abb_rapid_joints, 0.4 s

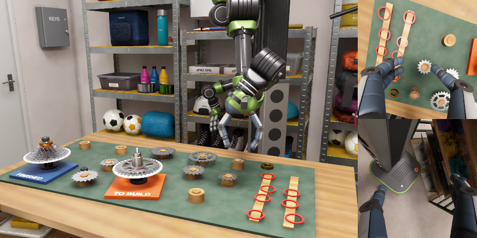R joints 2 -48 121 0 -100 -62, 91 -142 844, -4 56 -82, 63 65 42, 126, tips 0 -75 146, 12 74 147, -12 74 147. L joints 85 14 110 45 -112 98, 196 683 1057, 5 20 -98, 97 -25 -1, 55, tips 0 37 145, 12 -35 147, -12 -35 147. Torso joints 728. Base. Camera 427 1541 1352, -6 -97 -24, -100 7 -2
T_ROB_R: MoveAbsJ [2.1,-47.9,121.5,-0.2,-99.5,-61.8], vmax, fine, tool0;
T_ROB_R: g_MoveTo 126.1;
T_ROB_R: Set_thumb [0.0,-74.9,145.6];
T_ROB_R: Set_index [11.5,73.7,146.7];
T_ROB_R: Set_middle [-11.5,73.7,146.7];
T_ROB_L: MoveAbsJ [85.1,14.5,109.5,45.1,-112.2,98.2], vmax, fine, tool0;
T_ROB_L: g_MoveTo 55.3;
T_ROB_L: Set_thumb [0.0,37.0,145.3];
T_ROB_L: Set_index [11.5,-35.3,146.6];
T_ROB_L: Set_middle [-11.5,-35.5,146.6];
Set_torso [727.6];
Set_base [0.0,0.0,0.0];

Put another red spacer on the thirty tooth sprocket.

T_ROB_R: MoveAbsJ [2.1,-47.8,121.5,-0.2,-99.5,-61.8], vmax, fine, tool0;
T_ROB_R: Set_index [11.5,73.6,146.8];
T_ROB_R: Set_middle [-11.5,73.6,146.8];
T_ROB_L: MoveAbsJ [93.0,16.1,94.6,41.5,-111.2,88.7], vmax, fine, tool0;
T_ROB_L: g_MoveTo 53.5;
T_ROB_L: Set_thumb [0.0,36.3,145.2];
T_ROB_L: Set_index [11.5,-34.8,146.6];
T_ROB_L: Set_middle [-11.5,-35.0,146.6];
Set_base [-0.1,0.1,0.0];
